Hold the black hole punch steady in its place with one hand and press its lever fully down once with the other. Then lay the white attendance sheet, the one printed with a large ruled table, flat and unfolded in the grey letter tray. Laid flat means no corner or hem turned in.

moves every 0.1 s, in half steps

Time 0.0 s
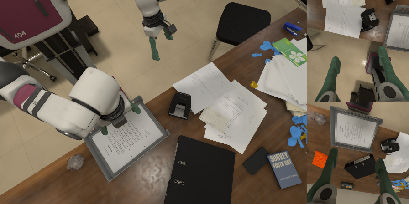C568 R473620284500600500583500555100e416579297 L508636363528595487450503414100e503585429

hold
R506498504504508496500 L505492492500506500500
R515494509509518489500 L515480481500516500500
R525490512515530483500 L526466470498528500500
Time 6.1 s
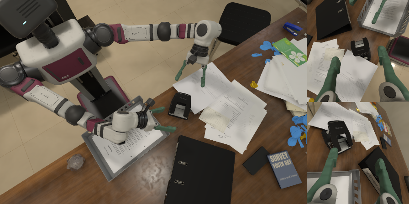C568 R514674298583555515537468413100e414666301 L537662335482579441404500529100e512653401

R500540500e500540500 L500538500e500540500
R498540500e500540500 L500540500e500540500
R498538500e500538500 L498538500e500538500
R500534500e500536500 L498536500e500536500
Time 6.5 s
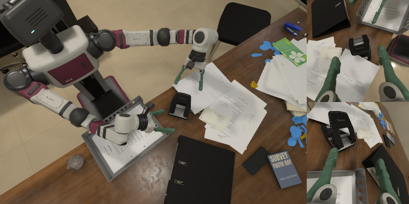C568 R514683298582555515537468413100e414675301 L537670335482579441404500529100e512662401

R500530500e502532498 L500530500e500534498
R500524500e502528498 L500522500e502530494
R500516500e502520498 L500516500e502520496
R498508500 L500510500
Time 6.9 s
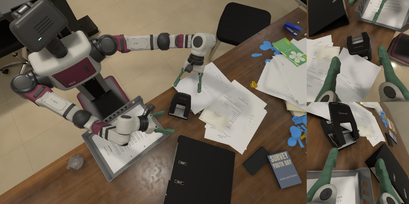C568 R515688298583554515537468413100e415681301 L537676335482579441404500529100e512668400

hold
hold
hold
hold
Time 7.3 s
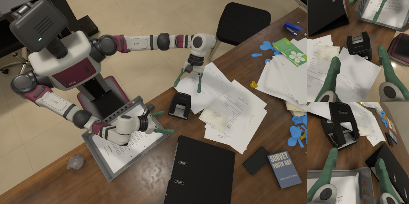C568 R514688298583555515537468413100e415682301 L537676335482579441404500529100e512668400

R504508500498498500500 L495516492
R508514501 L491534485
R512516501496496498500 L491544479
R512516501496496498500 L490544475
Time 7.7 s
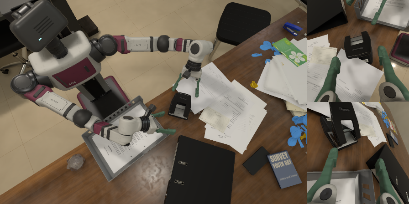C568 R516691298582554516539465415100e415681301 L536684332482579441404500529100e512672400

R510514501496496498500 L490538475500498500500
R508512501 L493532478
R508512499498498498500 L495526482
R506510500498498498500 L495520486
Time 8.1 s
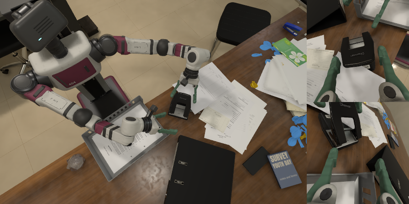C568 R518694298583554516540463416100e416679302 L534690327482579441404500528100e511677398

R504506500 L497510492
L498502498
hold
L500500500500500500463
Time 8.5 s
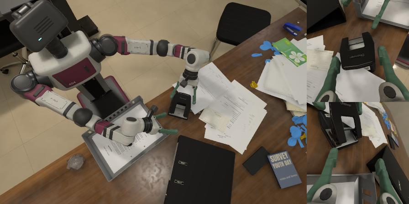C568 R519694298583554516541463416100e416679302 L534691327483579441404500528100e511678398

L500500500
hold
hold
hold
hold
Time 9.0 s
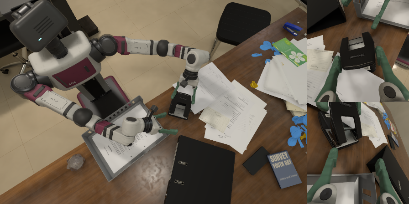C568 R519695298583554516541463416100e416679302 L534691327482579441404500528087e511678398

hold
hold
hold
hold
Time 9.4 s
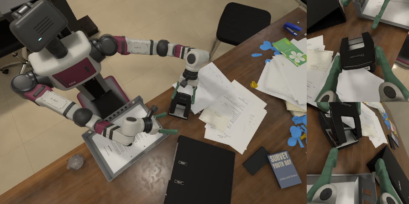C568 R519695298583554516541463416100e416679302 L534691327482579441404500528086e511678398

R500502502 L498500498
R502510502 L489500493
R506516502 L481500487
R506516500 L483500491
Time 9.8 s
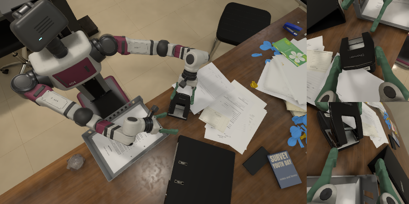C568 R520697298583554516541463416100e417679303 L533691326483579441404500528086e511679398

R504512500
R504508500
R506508502 L498498498
R506510502
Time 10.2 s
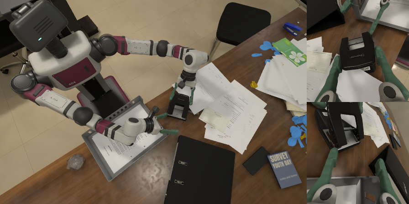C568 R520698298583554517541463416100e417677303 L532691325483579441404500528086e511679398

R508510503
hold
L498500496
R506508502498502500500
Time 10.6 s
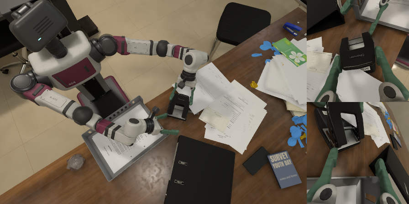C568 R520699298582554517542464417100e418675303 L532691325483579441404500528086e511679398

R506508504 L498500498
L498500498498502500500
L498504500492502503500
L500508500486502505500
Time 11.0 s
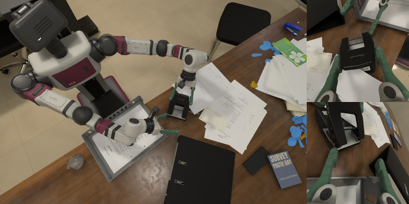C568 R520699298582554517542463417100e418675303 L532691325483577439404500528086e511679399

L500512502482502505500
L500516504482500505500
L502520506482500505500
L502522506480502505500
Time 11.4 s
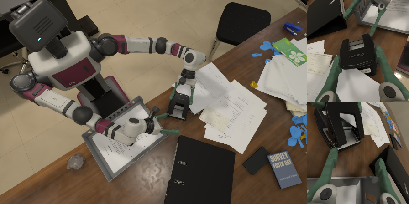C568 R520699298582554517541463417100e418675303 L532693326479567429404500528086e509682406

L500522504482502505500
L500522504484502505500
L500522504484502505500
L500522502486502505500
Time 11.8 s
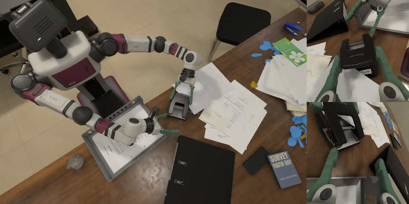C568 R520699298582554517541463417100e418675303 L532695327477555420404500528086e507686411

L500520502488502505500
L500520502490500503500
L500518502492500503500
L500518502494500502500
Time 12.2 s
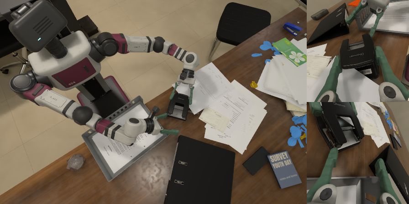C568 R520699298582554517541463417099e418675303 L532697327475546415404501528086e505690413

L500520502496500502500
L500522502
L500524502
L500524500
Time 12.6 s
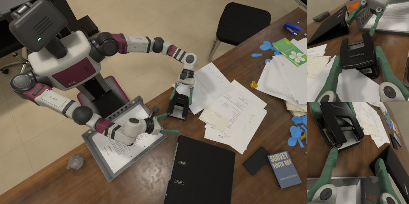C568 R520699298582554517541463417099e418675303 L532699327475543413404501528086e504691414

L500526500
L500526500
hold
R508508503
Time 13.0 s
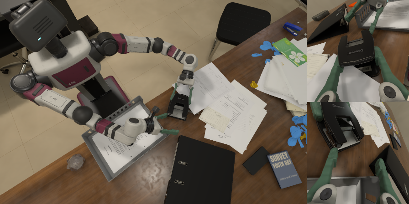C568 R520699298582554517541463417099e418675303 L532701328475543413404501528078e504692414

hold
hold
L498516496
L498520496
hold
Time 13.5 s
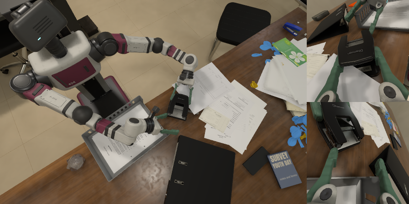C568 R520699298582554517541463417099e418675303 L532701328475543413404501528078e504692414

hold
hold
L498518498514500499500
L498518500528500494500
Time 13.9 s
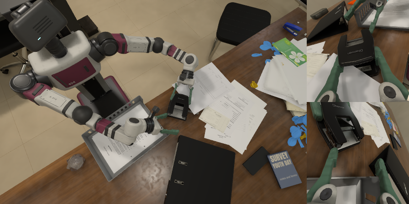C568 R520699298582554517541463417100e418675303 L532701328476548416404501528078e504692414

L498518500536500492500
L498516500538500492500
L498514500538500492500
L498514500540500491500
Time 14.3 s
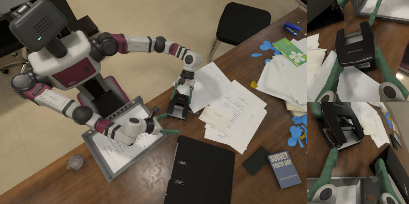C568 R520699298582554517542463417100e418675303 L533701330480570431404501528078e507686410

L498514498540502491500
L498516496540502491500
L498516496537500490500
L498516494536500492500
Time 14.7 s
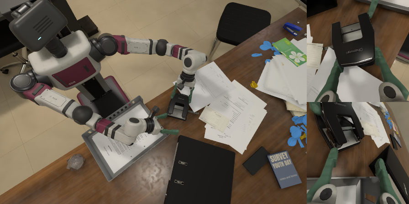C568 R520699298582555517542463417099e418675303 L533701332486586451404500528077e510682401

R506508502 L497516490532500492500
L497516488526500494500
L495518486516500497500
L495518484
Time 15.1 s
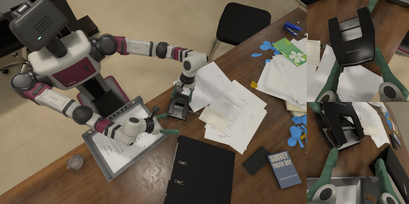C568 R520699298582554516541462417099e418675303 L534701333489592462404500528077e511680395

hold
L495518482
L495516482
L495508482502502500500
L495498484498502502500
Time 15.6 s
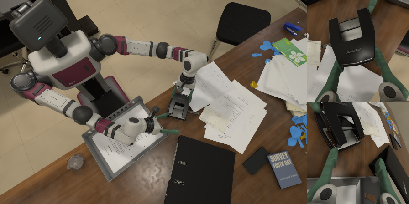C568 R520699298582554516541463417100e418675303 L534700332489592462404500528077e511680395

L495492486496500502500
L495490488496500502500
R506508502 L495492492496500502500
R506506502 L498494496496500502500
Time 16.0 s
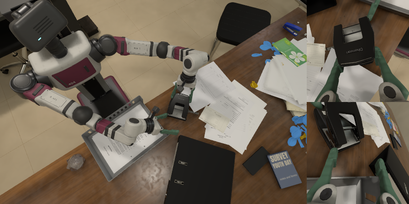C568 R520699298582554517541463417100e418675303 L533696330488590459404500528077e511678394

R502496502 L502500502
R496486502 L509504507
R492478501 L515504511
R492480499 L517504511500500500523
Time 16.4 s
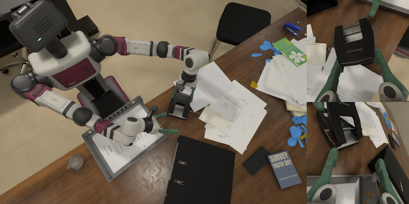C568 R519695298583554516541463417100e417677303 L534696331487590458404500529077e511677395

R496490498
hold
hold
R500500500
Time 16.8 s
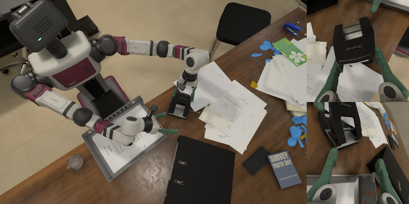C568 R519695299582554516541463417100e417678302 L535696332488590458404500529084e511677396

L502502500
R496500496 L500498498
L498498498
R500500500
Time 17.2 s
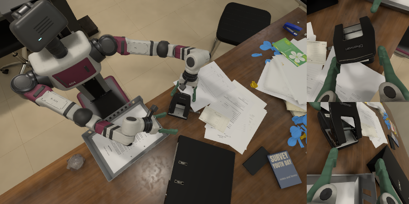C568 R519694298582554516541463417100e416679302 L536696332487590458404500529100e511677395

R500500500 L500502498
R500500500
hold
hold
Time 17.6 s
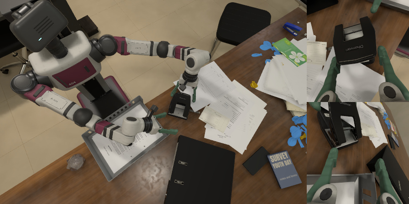C568 R519695298582554516541463417100e416679302 L536696332487590458404500529100e511677395

R494480500 L503478514494498502500
R488458499 L508456528488496505461
R480438493502500500500 L517448545487488513500
R471422486504500502500 L526450556487478521460
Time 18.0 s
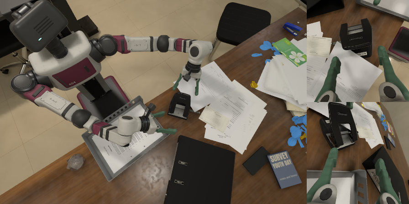C568 R515684297583554516540464416100e416677300 L538687339484585450403495522098e512673401

R460412473504500504500 L534464560490466529500
R449408461506500506500 L536480558494458532460
R439412452509500507500 L534488552496454534464
R430420446507500508500 L533490546496454534468
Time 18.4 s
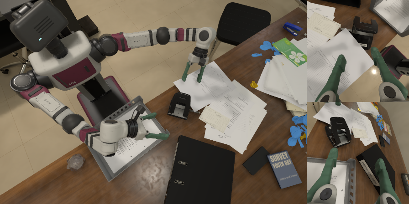C568 R503664288580557519542469414100e412667292 L546682352481578440405471492064e511668409

R422430441507500508500 L533490540494454532500
R416440437507500508500 L532492536494452530481
R413452434505500508500 L534496532494452532500
R409460430505500508500 L536500530492454533494
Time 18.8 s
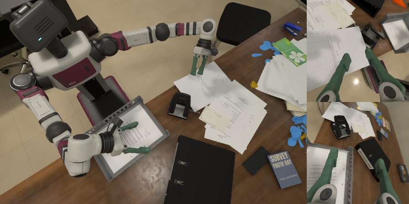C568 R485652274577560521543475413100e403659282 L554681360486570430424447462039e509666414

R407466430504500506500 L536504528492454533500
R405470430502500504500 L536506528494454532494
R403472432502502504500 L536508528492454533500
R401472434504504502500 L536512528492452533500
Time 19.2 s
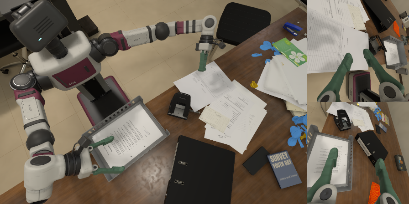C568 R464645259576562521542478412100e390654273 L562683366495563422457429445030e509667416

R402470438502506500500 L536516530492454533500
R404468444502506500500 L536516530492458531500
R413468456502506500500 L532518528492462529500
R428470465500506498500 L528518524494466524500
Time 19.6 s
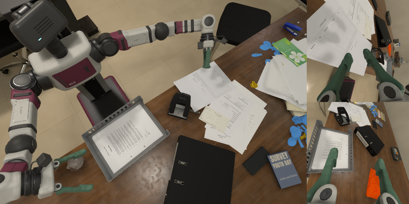C568 R443638248577561518538479410100e377650267 L569686372506558419493419442030e508668418

R444474476498506498500 L521516521495474518500
R459478485500506500500 L515512515497482514500
R479488491 L509506507499490508500
R494498496
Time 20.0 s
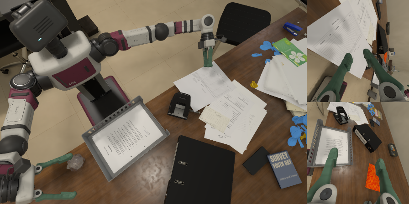C568 R436634245578561516535479409100e371647266 L572688375510557419508418443030e508669418

hold
hold
L501518492
L505538484
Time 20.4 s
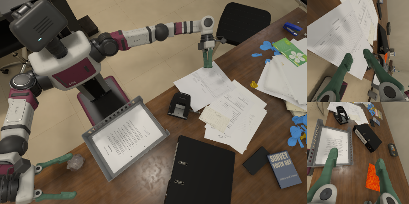C568 R436634245578561516535479409100e371647266 L572691374511557419508418443030e508670418

L507548482
R502500500 L505546484
L503538490
L502532494
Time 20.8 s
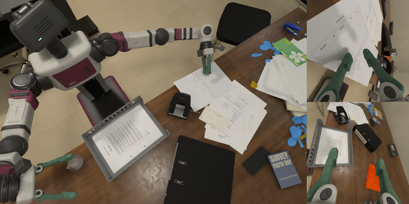C568 R436634245578561516535479409100e371647266 L573701371510557419507418443030e508675415

L500524498
L500518500
L500518500502500500500
hold
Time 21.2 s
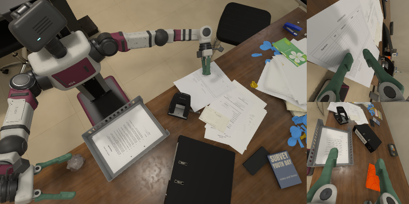C568 R436634245578561516535479409100e371647266 L573702370511557418506418444028e508677415

hold
L501512508502494502500
L493510514502490502500
L487506521502488500500
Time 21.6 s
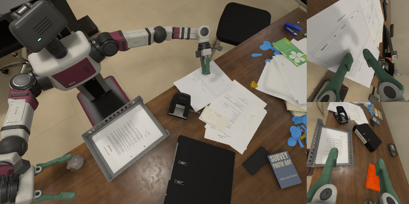C568 R436634245578561516535479409100e371647266 L572702372515557419509418444029e506678421

R502498502 L481508521500486502500
L481506519500486502500
L483508515500488502500
L491510509
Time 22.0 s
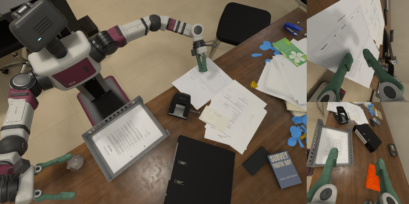C568 R436634245578561516535479409100e371647266 L569702376523557421515418445029e499672436

R504500500
hold
hold
L497494508496502500500
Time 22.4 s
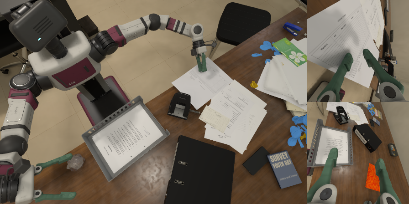C568 R436634245578561516535479409100e371647266 L569702376523557421515418445030e499671437

L493480518492506501505
R500500502 L488478529486510499500
L484486537480512495507
L485490545478512495500
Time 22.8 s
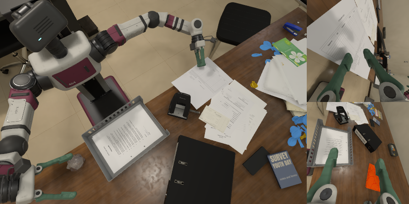C568 R436634245578561516535479409100e371647266 L566698383518546413510411455034e497669440

L485494545476514496509
L485504543478514495500
L484518537480512497500
L489536519488508499500
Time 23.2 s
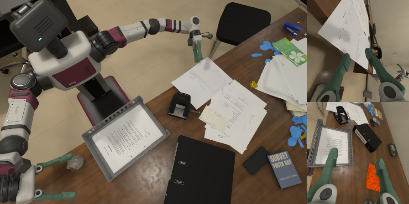C568 R436634245578561516535479409100e371647266 L563700392511531406503405469040e497679437

L496548500
L501540480
L502524464
L501508460
